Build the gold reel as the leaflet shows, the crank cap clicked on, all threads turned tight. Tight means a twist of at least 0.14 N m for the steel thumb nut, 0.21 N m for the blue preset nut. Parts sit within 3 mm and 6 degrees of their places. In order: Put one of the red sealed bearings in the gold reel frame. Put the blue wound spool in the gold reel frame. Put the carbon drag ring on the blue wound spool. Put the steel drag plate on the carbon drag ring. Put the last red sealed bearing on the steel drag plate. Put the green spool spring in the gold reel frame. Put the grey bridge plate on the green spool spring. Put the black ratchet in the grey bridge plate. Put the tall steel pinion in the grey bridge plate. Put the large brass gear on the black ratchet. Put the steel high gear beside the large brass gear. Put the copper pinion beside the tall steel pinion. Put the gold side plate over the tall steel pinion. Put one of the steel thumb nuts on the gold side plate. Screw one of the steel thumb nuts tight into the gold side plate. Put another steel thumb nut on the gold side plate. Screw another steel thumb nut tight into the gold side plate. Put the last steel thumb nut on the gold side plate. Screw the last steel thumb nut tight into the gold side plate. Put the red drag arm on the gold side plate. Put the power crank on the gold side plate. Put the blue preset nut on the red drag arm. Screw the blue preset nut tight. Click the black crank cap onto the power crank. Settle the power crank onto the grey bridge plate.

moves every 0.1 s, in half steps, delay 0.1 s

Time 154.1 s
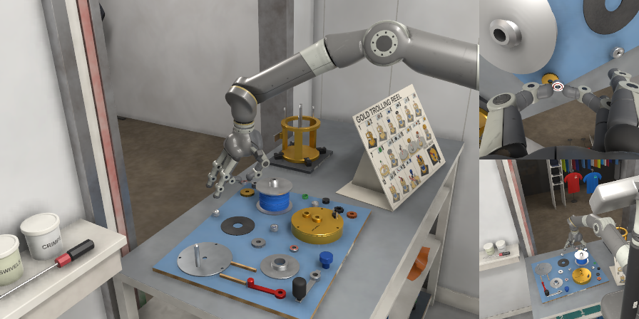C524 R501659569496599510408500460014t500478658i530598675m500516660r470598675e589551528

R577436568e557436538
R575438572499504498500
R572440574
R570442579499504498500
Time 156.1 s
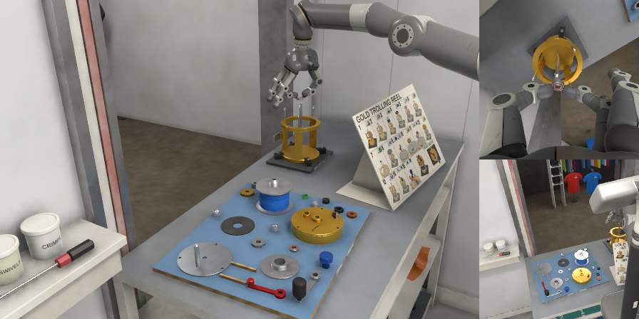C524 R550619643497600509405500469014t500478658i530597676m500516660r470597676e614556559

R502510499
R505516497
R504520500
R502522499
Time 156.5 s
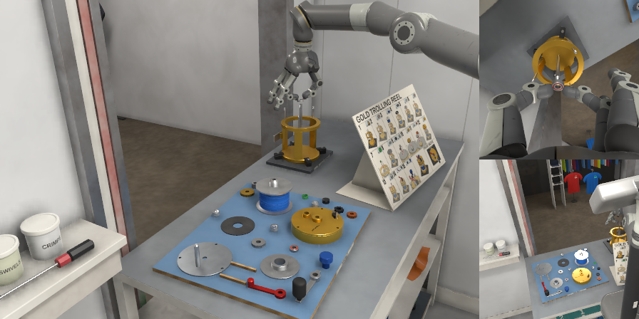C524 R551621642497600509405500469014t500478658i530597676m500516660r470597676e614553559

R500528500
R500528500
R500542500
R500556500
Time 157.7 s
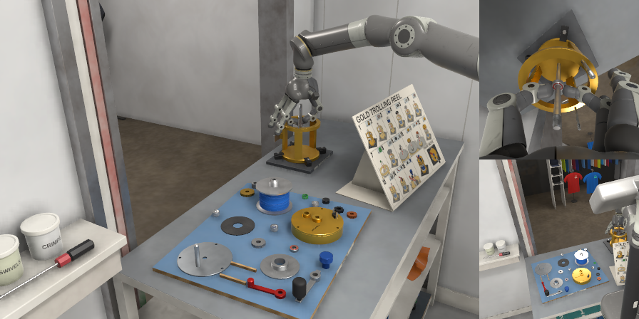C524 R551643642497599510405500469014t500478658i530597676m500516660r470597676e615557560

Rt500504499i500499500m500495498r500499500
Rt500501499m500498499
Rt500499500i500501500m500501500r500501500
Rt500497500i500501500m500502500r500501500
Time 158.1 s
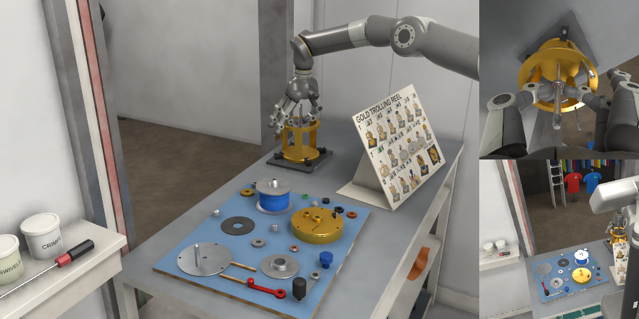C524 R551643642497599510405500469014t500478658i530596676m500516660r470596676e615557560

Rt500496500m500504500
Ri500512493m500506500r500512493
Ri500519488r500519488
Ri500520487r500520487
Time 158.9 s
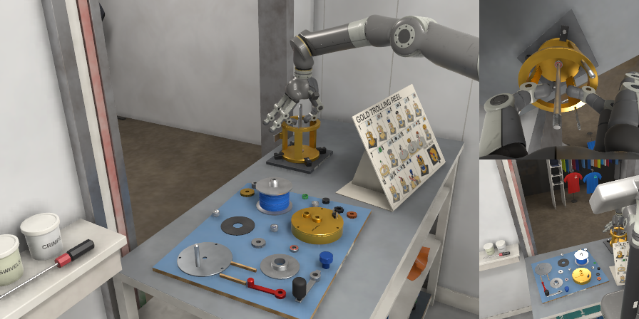C524 R551643643497599510405500469025t500474658i530620661m500522660r470620661e615557560

R500470500
R502442499
R501418495
R497400476
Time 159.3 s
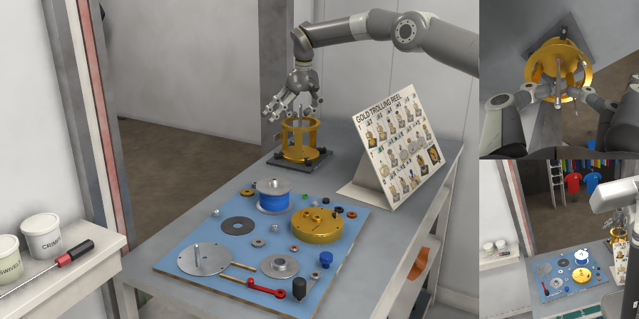C524 R551634643497599511405500469024t500475658i530624657m500522660r470624657e616553560

R496404454
R494440434
R491482422
R490506416e518430464
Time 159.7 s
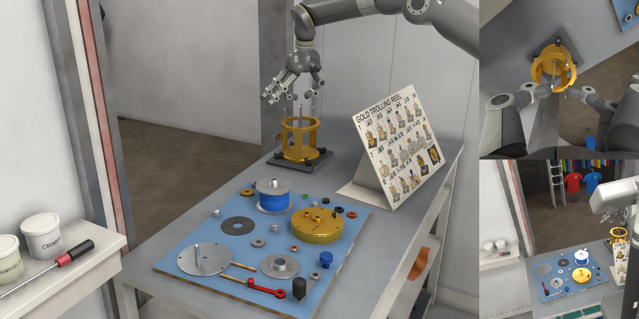C524 R550618631496599511405500469024t500475658i530624657m500522660r470624657e618535553

R486514401500502500500
R484520386
R477526379
R471532380500500500500
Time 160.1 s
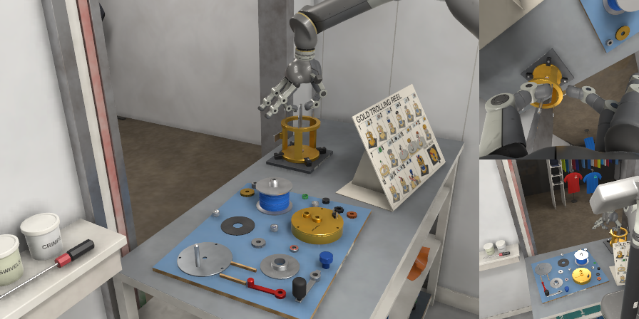C524 R547621608496599512405500470024t500475658i530624657m500522660r470624657e621520544

R465536386500502500500
R461540391
R452544396500500500500
R445550400
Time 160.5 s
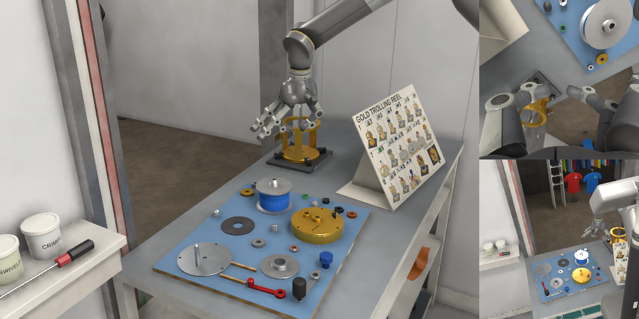C524 R539630583496599512404500471024t500475658i530624657m500522660r470624657e618513533

R438552404500502500500
R437554409
R442550418503500501500
R453542433
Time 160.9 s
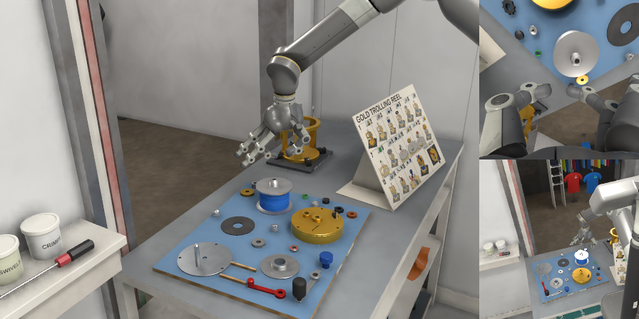C524 R527641562497599513404501472024t500475658i530624657m500522660r470624657e607517526

R470532457
R487526482
R495516496
hold
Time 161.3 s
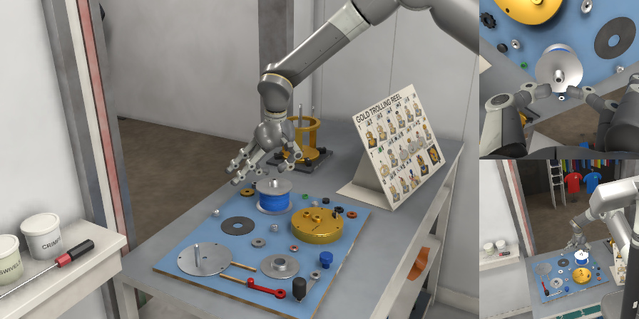C524 R521648554497599514404501471024t500475658i530624657m500522660r470624657e600522521

hold
hold
hold
hold
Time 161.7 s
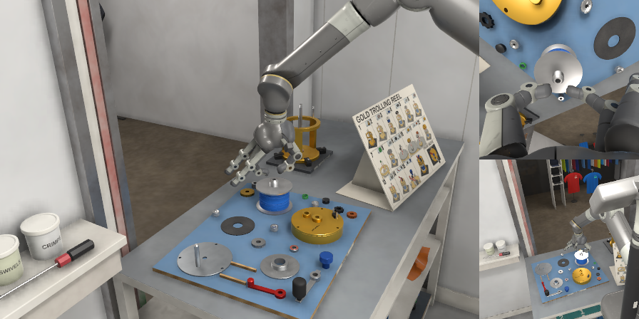C524 R521648554496599514404500471024t500475658i530624657m500522660r470624657e600522521

R503510498t500495500m500506500
R504522500
R504534500
R502538499
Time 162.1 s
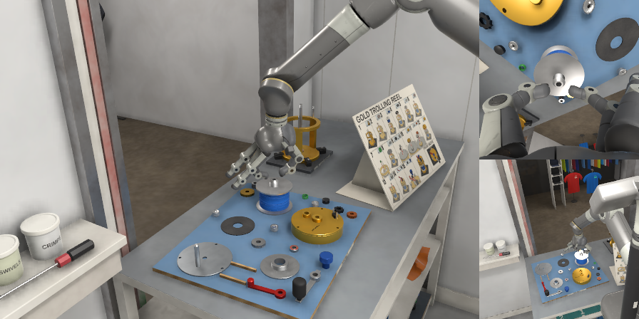C524 R521652554496599514404500471032t500471658i530624657m500527660r470624657e600523522

R500532500
R500524500
hold
R502504499m500500501
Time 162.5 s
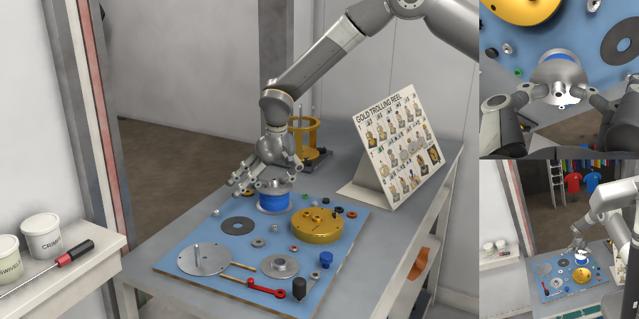C524 R521658554496599514404500471034t500470657i530624657m500528659r470624657e597527522

hold
Rt500499501
Rt500505501m500497501
Rm500496501
hold
Rt500503500m500496500
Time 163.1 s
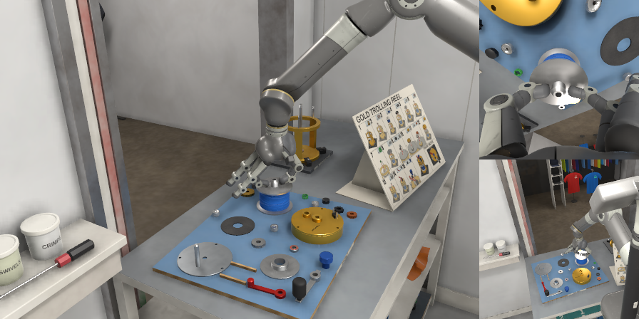C524 R521658554496599514404500471028t500473658i530624657m500525660r470624657e598527522

Rt500503500m500496500
Rm500496500
Rt500503500m500501500
Rt500503500
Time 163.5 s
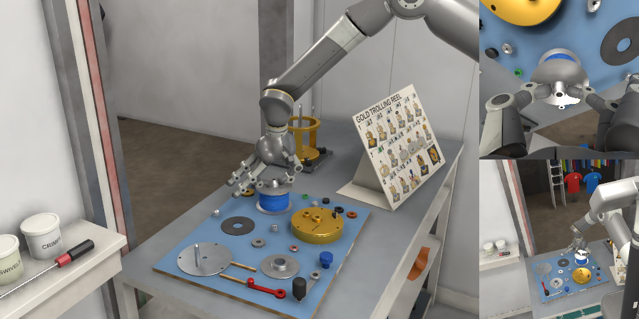C524 R521658554496599514404500471023t500475658i530624657m500522660r470624657e597527522

Rt500500499m500497499
Rt500504498i500496503m500488496r500496503
Rt500508496i500493506m500481492r500493506
Rt500510495i500492506m500482491r500492506
Rt500510496i500492506m500483492r500492506
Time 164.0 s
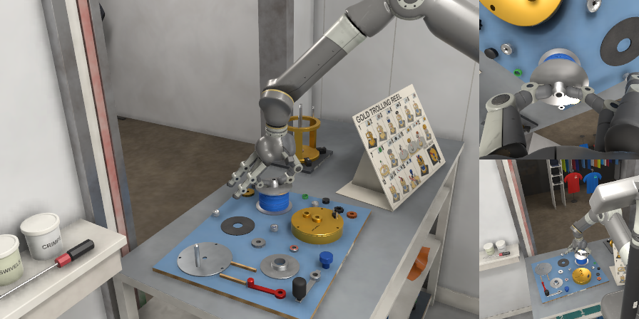C524 R521658554496599514404500471020t500477657i530621660m500520659r470621660e597527522

R501496502i500492506m500483492r500492506
R500488500i500492505m500485493r500492505
R500476500t500506498i500492505m500489496r500492505
R500466500t500507497i500492505m500488495r500492505
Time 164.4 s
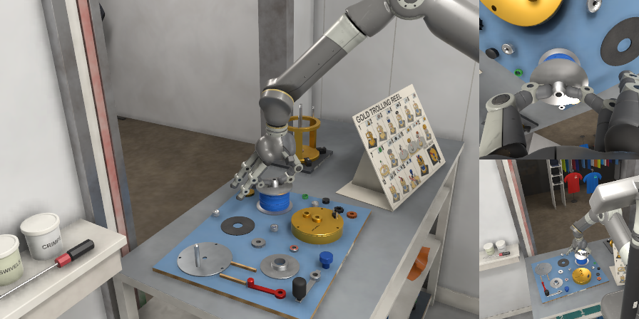C524 R522658554496599513404500471019t500477657i530611668m500520659r470611668e598527522

R500466500t500508496i500492505m500486493r500492505
R500472500t500509495i500492505m500484491r500492505
R500482500t500511495i500493503m500482490r500493503
Ri500496502r500496502
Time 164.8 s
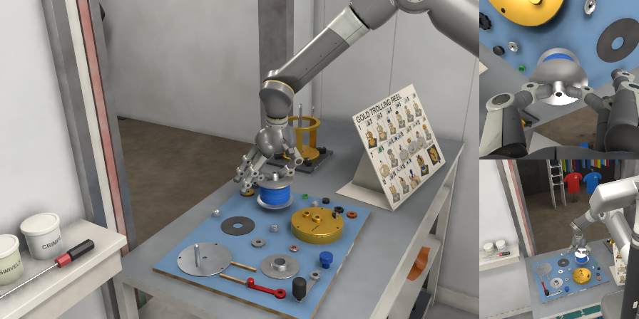C524 R522652554496599514404500471019t500477657i530601674m500520660r470601674e600523521

Rt500512495i500497501m500481490r500497501
Ri500497501r500497501
R500496500
R500490500
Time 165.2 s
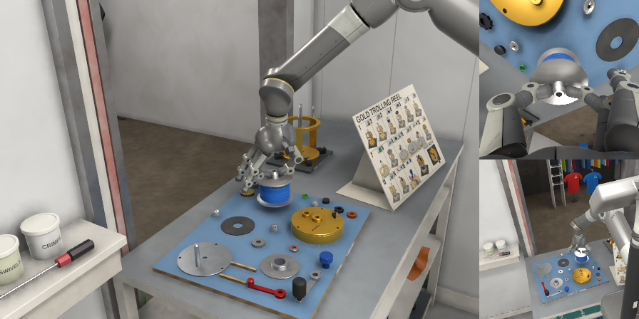C524 R522651554496599514404500471019t500478658i530595676m500520660r470595676e600523521

R501482502
R505470509
R512458516
R524450532
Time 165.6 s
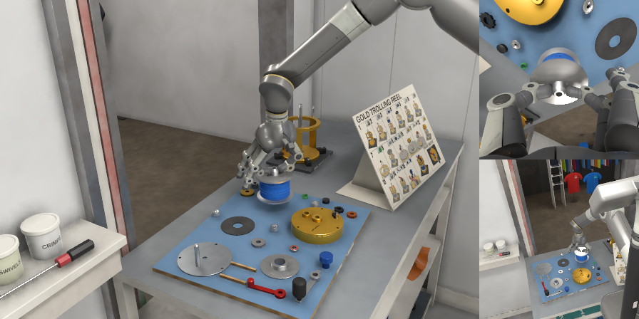C524 R522648555496599514404500471019t500478658i530594676m500520660r470594676e601521521

R535448547
R541446557
R543444561
R544442562500498500500
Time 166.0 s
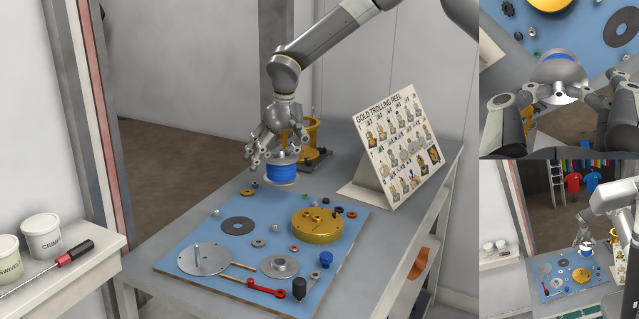C524 R528637564496599514404500471019t500478658i530594676m500520660r470594676e609515524

R544442562
R541444566
R536446569499500498500
R534448573499498498500
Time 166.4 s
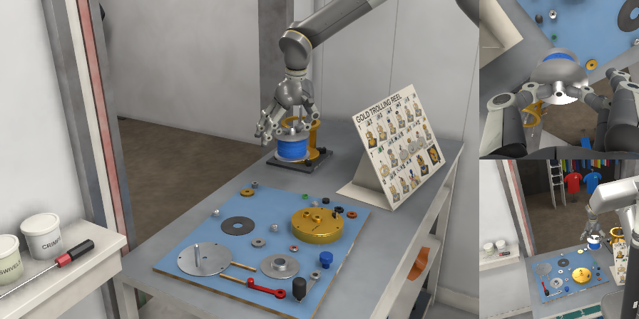C524 R537625579495599514405500470019t500478658i530594676m500520660r470594676e617510528

R532450574
R530454578
R525456581500500500500
R521460583
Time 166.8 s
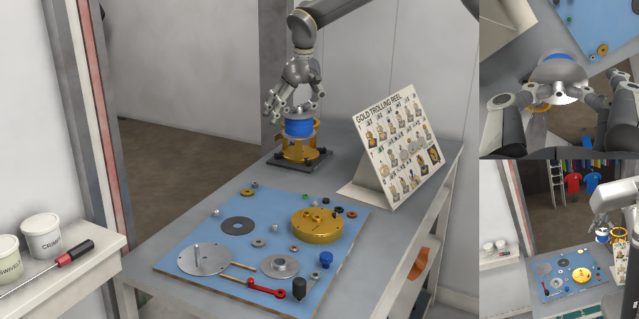C524 R544614595496599513405500469019t500478658i530594676m500520660r470594676e622510533

R519462584500498500500
R516464586
R513468588
R511470589
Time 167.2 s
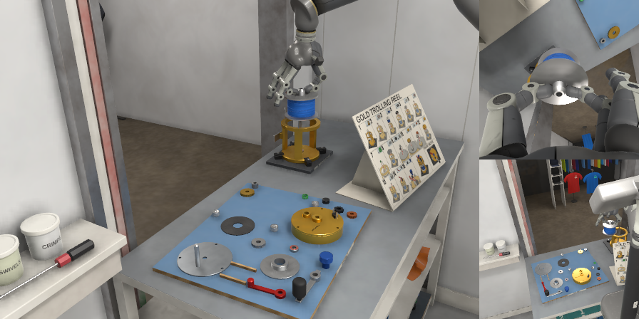C524 R548606614496599512405500468019t500478658i530594676m500520660r470594676e623516541

R512470586
R509472574503498501500
R506478561m500480489
R505484551
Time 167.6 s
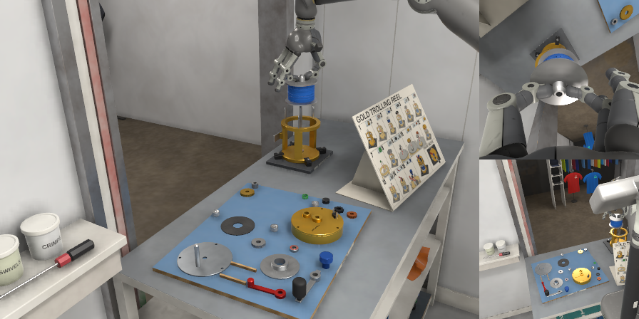C524 R550600633496599512405500467019t500478658i530594676m500520660r470594676e619530550

R504502542
R503516533
R501520518
R500514504
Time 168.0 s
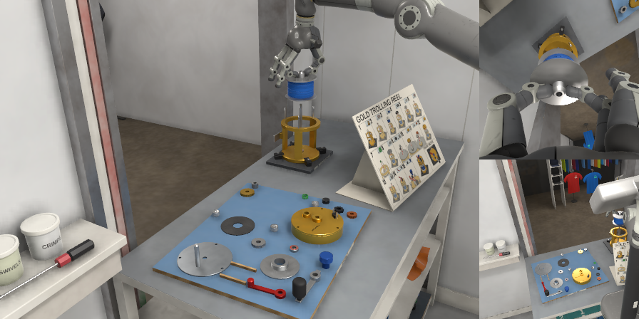C524 R551601642495599513406500467019t500478658i530594676m500520660r470594676e615546556

R501506497
R502502499
R500502500
R500502500
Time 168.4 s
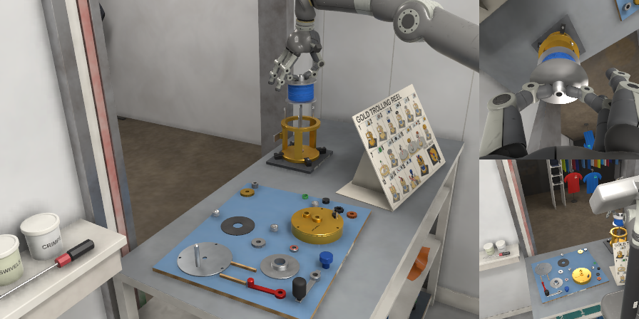C524 R551604643495599513406500467019t500478658i530594676m500520660r470594676e615546557

R499500498
R502500499
hold
hold
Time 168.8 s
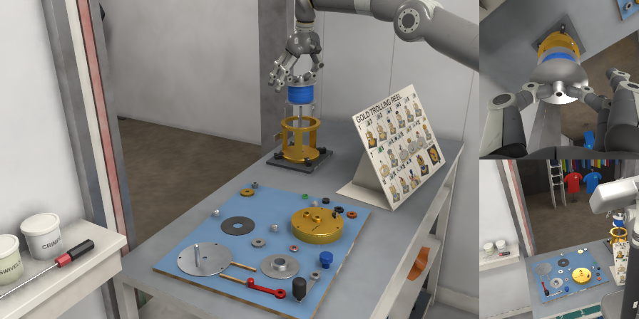C524 R551605643495599513406500467019t500478658i530594676m500520660r470594676e615546557

R499496498
hold
hold
R502504499
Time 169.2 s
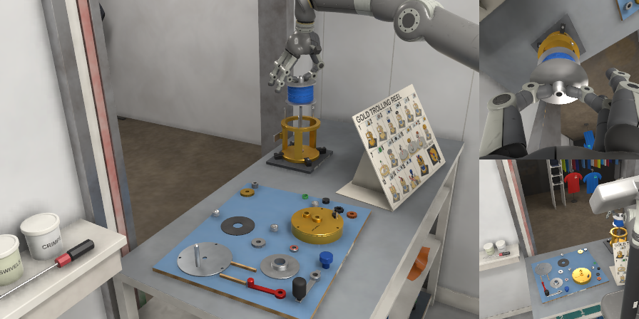C524 R551605643495599513406500467019t500478658i530594676m500520660r470594676e615546557

R503512498
R502516499
R502518499
R502526499
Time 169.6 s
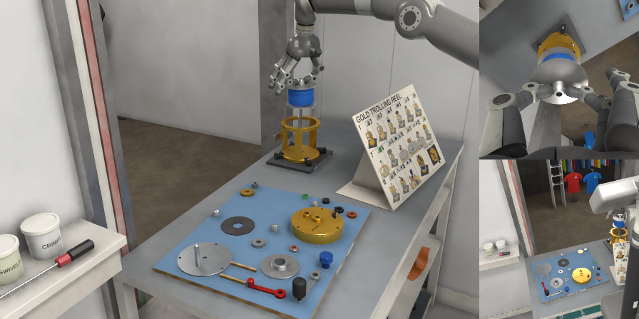C524 R551608643495599513406500467019t500478658i530594676m500520660r470594676e616544556

R502536499
R502546499
R502556499
R502560499
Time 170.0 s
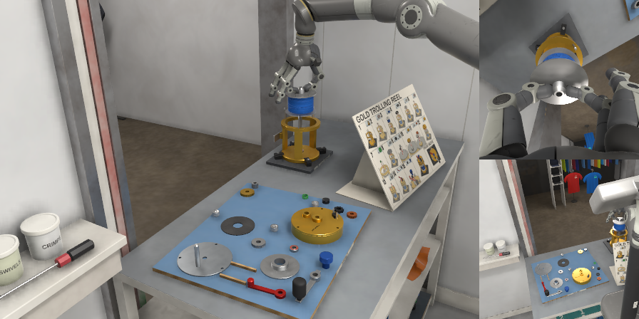C524 R551616643495599513405500467019t500478658i530594676m500520660r470594676e617544557

R502560499
R501558497
R501558497
R500556500
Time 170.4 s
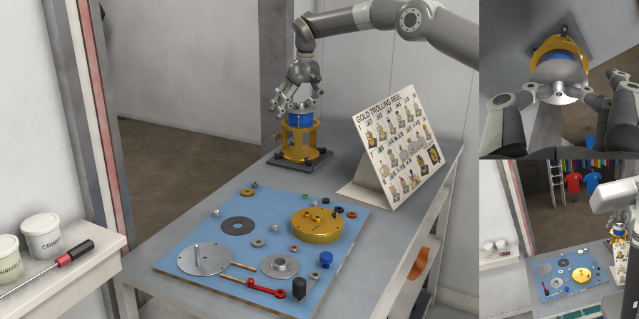C524 R551630642495599513406500467019t500478658i530594676m500520660r470594676e617546558

R502552499
R502538499
R502522499
R500508500
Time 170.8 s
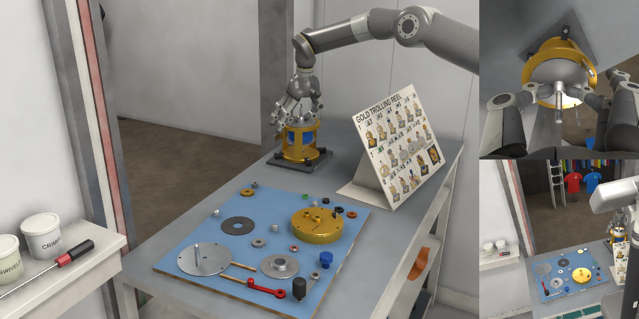C524 R552642642495599513406500467019t500478658i530594676m500520660r470594676e617551559

hold
hold
R501494497
hold
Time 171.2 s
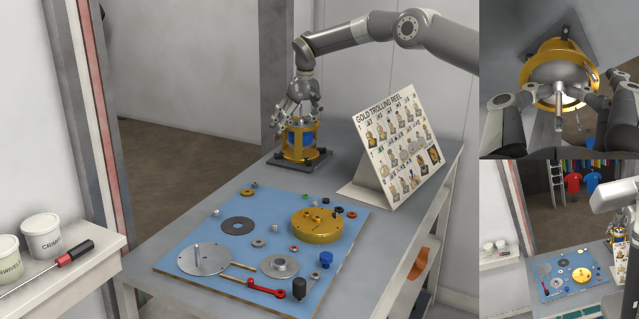C524 R551643642495599513406500467019t500478658i530594676m500520660r470594676e617551560

hold
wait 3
R502496499
Re506500506
hold
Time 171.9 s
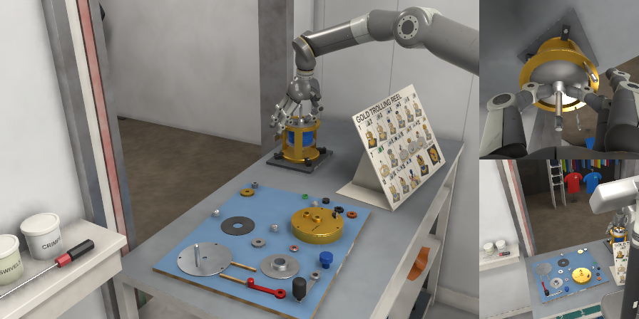C524 R552643642495599513406500467019t500478658i530594676m500520660r470594676e617551560

hold
hold
Rt500506498m500489495
Rt500501500m500499500
Rt500499500m500501500
